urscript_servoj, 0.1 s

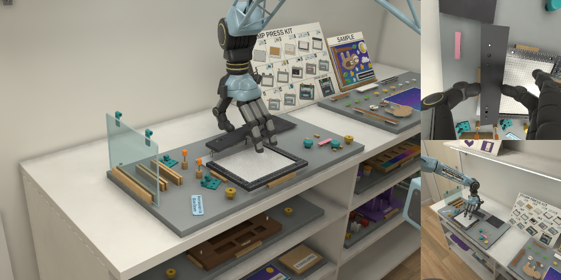R joints -51 54 -43 91 40 57 151, 719 271 924, -7 -4 -100, -92 -39 8, 37, tips 0 -31 158, 30 95 176, 0 29 160, -30 95 176. Torso joints 539. Base. Camera -283 802 1439, 83 -37 -43, -39 -92 3
servoj([-0.8823, 0.9360, -0.7529, 1.5856, 0.6942, 0.9987, 2.6352])
rq_move(194)
set_thumb([0.000, -0.031, 0.158])
set_index([0.030, 0.095, 0.176])
set_middle([0.000, 0.029, 0.160])
set_ring([-0.030, 0.095, 0.176])
set_torso([0.539])
set_base([0.000, 0.000, 0.0000])

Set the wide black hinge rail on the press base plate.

servoj([-0.9078, 0.9502, -0.7594, 1.5768, 0.7248, 1.0056, 2.7404])
rq_move(219)
set_thumb([0.000, -0.027, 0.157])
set_middle([0.000, 0.023, 0.158])
set_ring([-0.030, 0.096, 0.176])
set_base([0.000, 0.000, -0.0002])
